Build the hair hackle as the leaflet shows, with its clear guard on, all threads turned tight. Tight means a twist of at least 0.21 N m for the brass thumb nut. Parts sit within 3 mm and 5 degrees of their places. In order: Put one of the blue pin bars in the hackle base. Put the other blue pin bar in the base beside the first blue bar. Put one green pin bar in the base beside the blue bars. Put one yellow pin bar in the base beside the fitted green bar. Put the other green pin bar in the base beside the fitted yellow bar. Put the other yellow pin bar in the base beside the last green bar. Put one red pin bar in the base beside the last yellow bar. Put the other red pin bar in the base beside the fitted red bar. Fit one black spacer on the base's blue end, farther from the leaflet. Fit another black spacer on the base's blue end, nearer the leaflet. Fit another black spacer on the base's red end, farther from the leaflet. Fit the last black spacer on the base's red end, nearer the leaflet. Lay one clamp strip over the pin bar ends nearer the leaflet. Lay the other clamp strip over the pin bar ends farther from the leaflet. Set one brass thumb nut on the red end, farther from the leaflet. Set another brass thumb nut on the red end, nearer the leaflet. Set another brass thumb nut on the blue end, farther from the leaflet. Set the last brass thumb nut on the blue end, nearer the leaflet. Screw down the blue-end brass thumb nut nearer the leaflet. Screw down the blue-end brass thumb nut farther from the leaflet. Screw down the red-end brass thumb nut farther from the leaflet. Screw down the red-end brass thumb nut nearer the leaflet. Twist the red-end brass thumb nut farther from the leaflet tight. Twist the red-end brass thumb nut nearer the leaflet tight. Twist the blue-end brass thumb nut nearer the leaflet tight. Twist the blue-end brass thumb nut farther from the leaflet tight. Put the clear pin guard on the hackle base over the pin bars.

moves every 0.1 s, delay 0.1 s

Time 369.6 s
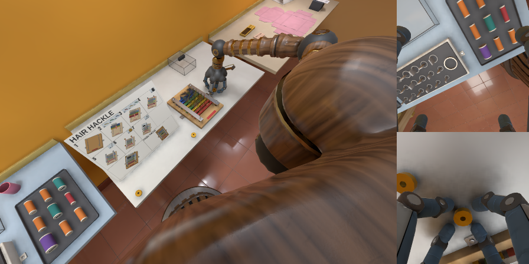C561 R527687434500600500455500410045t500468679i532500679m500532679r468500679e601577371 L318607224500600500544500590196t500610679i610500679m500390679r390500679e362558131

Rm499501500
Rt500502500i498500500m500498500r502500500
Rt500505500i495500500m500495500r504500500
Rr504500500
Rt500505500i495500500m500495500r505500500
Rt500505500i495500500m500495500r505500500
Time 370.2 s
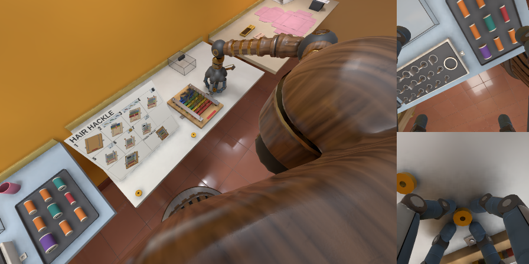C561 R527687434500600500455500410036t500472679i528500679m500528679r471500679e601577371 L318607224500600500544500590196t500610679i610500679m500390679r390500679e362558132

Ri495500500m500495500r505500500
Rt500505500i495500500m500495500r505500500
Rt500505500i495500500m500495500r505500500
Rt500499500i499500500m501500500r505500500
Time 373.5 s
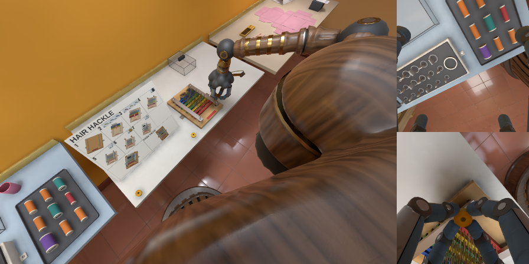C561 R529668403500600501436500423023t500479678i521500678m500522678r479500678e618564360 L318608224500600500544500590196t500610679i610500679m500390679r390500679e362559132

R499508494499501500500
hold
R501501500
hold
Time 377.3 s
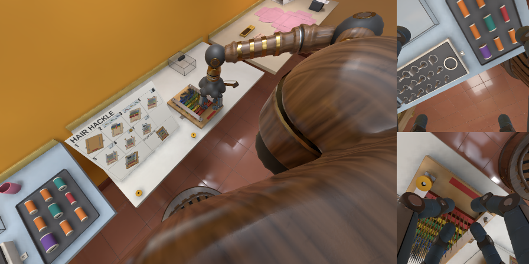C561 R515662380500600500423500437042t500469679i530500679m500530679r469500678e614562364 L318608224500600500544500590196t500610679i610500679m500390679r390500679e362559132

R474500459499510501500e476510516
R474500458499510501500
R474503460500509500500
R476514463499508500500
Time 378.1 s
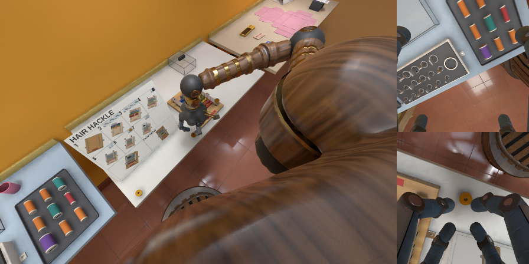C561 R494670349500600501409501459042t500469679i531500679m500531679r469500678e592578376 L319607224500600500544500590196t500610679i610500679m500390679r390500679e362558132

R501514499
R501506500
hold
hold
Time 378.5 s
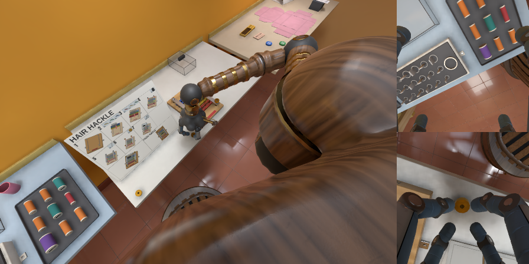C561 R493677348500600500408500460042t500469679i531500679m500531679r469500678e591583376 L318607224500600500544500590196t500610679i610500679m500390679r390500679e362558132

R502505500
R502512501
R501517501e497508499
R501519500e496509499
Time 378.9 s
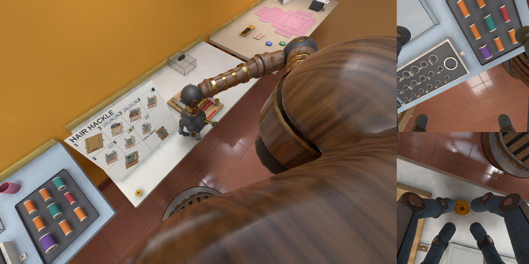C561 R494680348500600500408500460042t500469679i531500679m500531679r469500678e591585375 L318607224500600500544500590196t500610679i610500679m500390679r390500679e362558132

R502516500e498508499
R502510500
R501504500
hold
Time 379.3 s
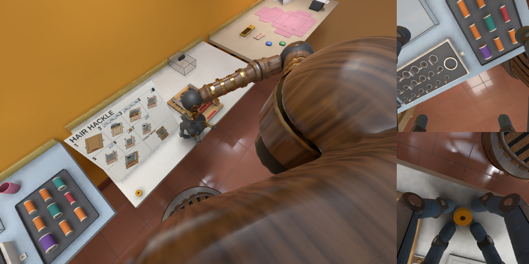C561 R494687348500600500408500460042t500469679i531500679m500531679r469500678e590588375 L318607224500600500544500590196t500610679i610500679m500390679r390500679e362558132

hold
Rt500503500i498500500m500498500r502500500
Rt500505500i495500500m500495500r504500500
hold
Rt500505500i495500500m500495500r504500500
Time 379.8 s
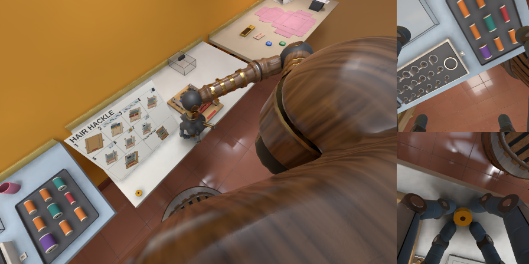C561 R493687348500600500408500460036t500473679i528500679m500528679r472500679e590588375 L318607224500600500544500590196t500610679i610500679m500390679r390500679e362558132

Rt500505500i495500500m500495500r504500500
Ri495500500m500495500r504500500
Rt500505500i495500500m500495500r505500500
Rt500499500i500501500m500500499r505500500
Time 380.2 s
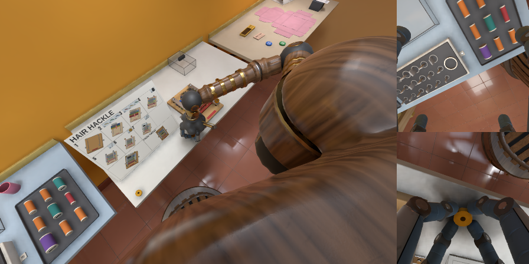C561 R493687348500600500408500460027t500477679i523500679m500523679r476500679e590588375 L318607224500600500544500590196t500610679i610500679m500390679r390500679e362558132

Rt500502499i498500499m500498499r501500500
Rt500507496i490500495m500489495r508500495
Rt500513494i481500491m500481491r515500491
R501501499t500516492i476500487m500477487r521500488
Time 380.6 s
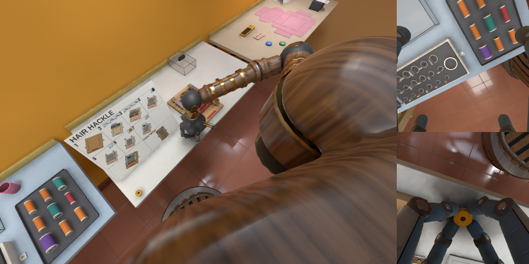C561 R494687348500600500408500460025t500478679i522500679m500522679r478500678e590588375 L318607224500600500544500590196t500610679i610500679m500390679r390500679e362558132

hold
Rt500515492i479499488m502478488
hold
Rr520501489
hold
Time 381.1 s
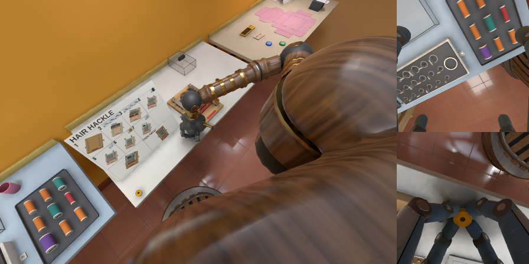C561 R493687348500600500408500460023t500479679i521500679m499521678r478499678e590588375 L318607224500600500544500590196t500610679i610500679m500390679r390500679e362558132

R501500500
R501497500
R501493500
R501487500
R501483499
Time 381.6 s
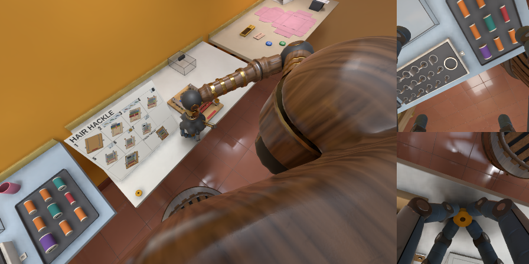C561 R493685348500600500408500460023t500479679i521500679m499522679r478500678e590588375 L318607224500600500544500590196t500610679i610500679m500390679r390500679e362558132

R502480499
R502479500
R501484499
R501490500
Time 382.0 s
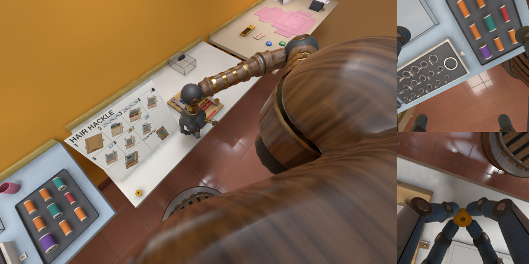C561 R494676348500600500408500460023t500479679i521500679m499522679r478500678e591583376 L318607224500600500544500590196t500610679i610500679m500390679r390500679e362558132

R501495500
hold
Ri479498488m503478488r520502489
hold
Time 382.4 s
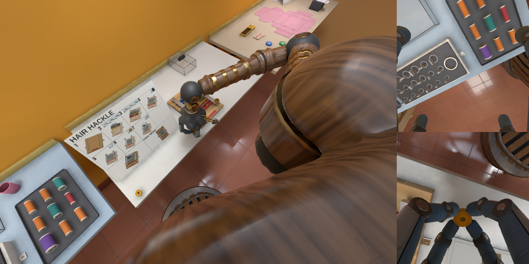C561 R493674348500600500408500460023t500479679i521500679m499522679r478500678e591581376 L318607224500600500544500590196t500610679i610500679m500390679r390500679e362558132

hold
hold
R502500500
hold
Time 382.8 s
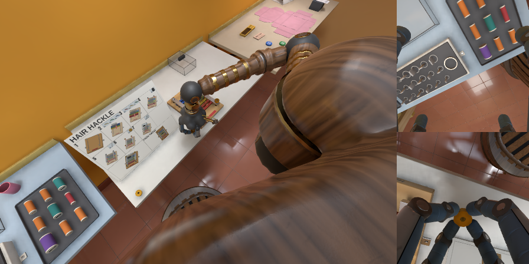C561 R493674348500600500408500460023t500479679i521500679m500522679r478500678e591581376 L318607224500600500544500590196t500610679i610500679m500390679r390500679e362558132

hold
R501500500
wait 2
R503494503500499500500
R505489508500497500500
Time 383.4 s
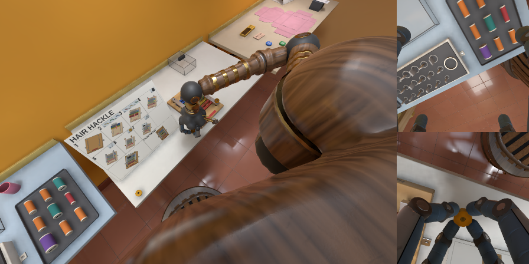C561 R494674348500600500409500460023t500479679i521500679m500522679r478500678e592581376 L318607224500600500544500590196t500610679i610500679m500390679r390500679e362558132

R508488516500493500500
R512490525500488500500
R515491532500485500500
R516493535500484500500
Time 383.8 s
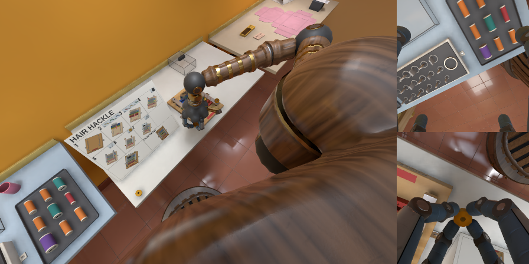C561 R498670357500600500415500447023t500479679i521500679m500522679r478500678e596574375 L318607224500600500544500590196t500610679i610500679m500390679r390500679e362558132

R515496533500486500500e511479495
R512498526500489500500
R508503515500493500500
R503507505
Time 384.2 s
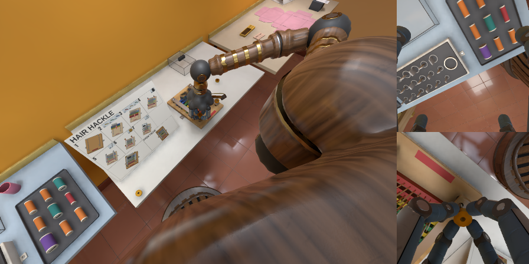C561 R503669370500600500427500432023t500479679i521500679m500522679r478500678e601566372 L318608224500600500544500590196t500610679i610500679m500390679r390500679e362559132

R501505501
Ri479499488m501478488r519500489
hold
hold
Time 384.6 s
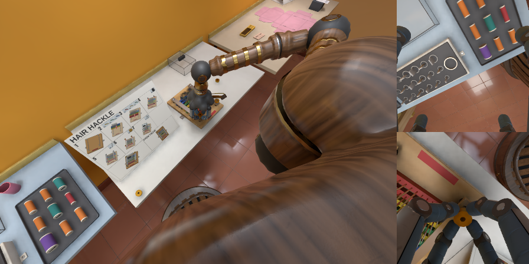C561 R503671371500600500428500431023t500479679i521500679m500522679r478500678e602567372 L318608224500600500544500590196t500610679i610500679m500390679r390500679e362559132

hold
R501502499
R501505499
R501505499
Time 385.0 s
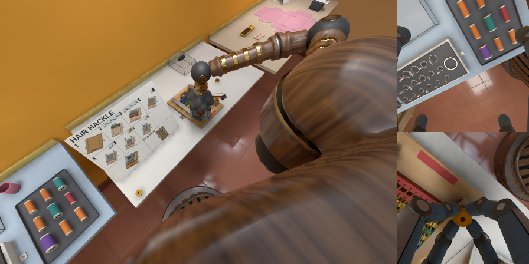C561 R503671371500600500428500431023t500479679i521500679m500521679r478500678e602567372 L318608224500600500544500590196t500610679i610500679m500390679r390500679e362559132

R501505499
R501505499
R501505499
hold
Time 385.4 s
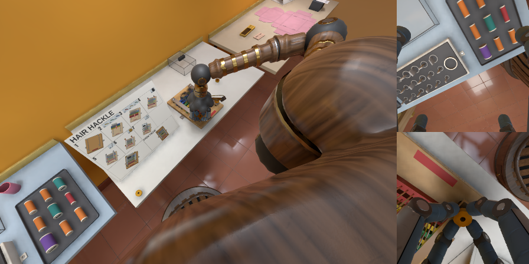C561 R503674370500600500428500431023t500479679i521500679m500521679r478500678e601569372 L318608224500600500544500590196t500610679i610500679m500390679r390500679e362559132

R501500500
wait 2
Rt500508496i489500494m501489494r510500495
Rt500501500i499500500m500499500r501500500
Rt500499500i501500500m500501500r499500500
Rt500498500i501500500m500501500r498500500
R501500500500499500500t500498499i502500499m500502499r498500499
Rt500497499i502500499m500502499r498500499
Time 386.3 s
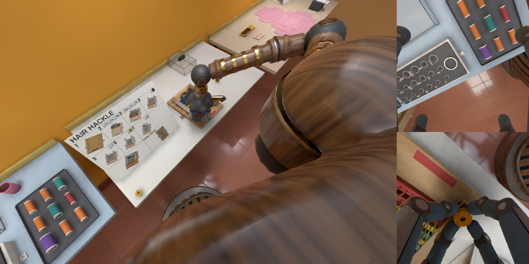C561 R503674371500600500428500431028t500476679i523500679m499524679r476500678e601569372 L318608224500600500544500590196t500610679i610500679m500390679r390500679e362559132

Rt500493500i508500500m500508500r493500500
Rm500506500r494500501
Ri505500500
Ri502500500
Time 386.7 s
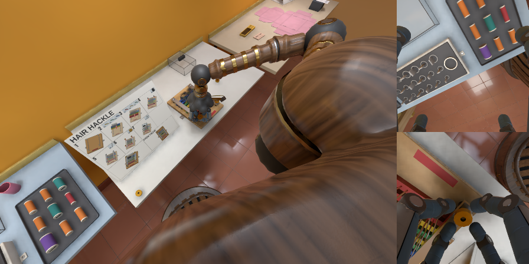C561 R503674371500600500428500430040t500470679i530500679m499530679r470500678e601569372 L318608224500600500544500590196t500610679i610500679m500390679r390500679e362559132

R501500499
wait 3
R501493500
R501484500
R502474499
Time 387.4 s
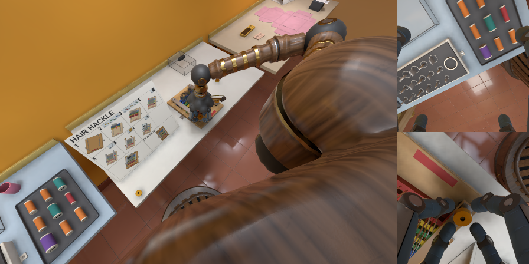C561 R503673371500600500428500430042t500469679i531500679m499530679r470500679e601569372 L318608224500600500544500590196t500610679i610500679m500390679r390500679e362559132

R503468502500501500500
R508477519500507500500
R514490537500513500500e509491494
R518497547500516501500e510495493
